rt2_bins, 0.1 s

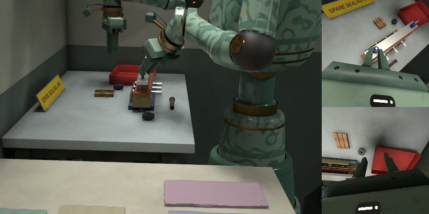R 448 -291 918, 1 -1 -100, 35 -94 1, 48. L 318 4 919, 50 -50 -70, -71 -70 0, 16. Base. Camera 249 1390 1202, 2 -96 -27, -100 -2 3

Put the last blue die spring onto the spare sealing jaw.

0 128 128 128 128 128 128 143 129 128 126 128 128 128 255 128 128 128
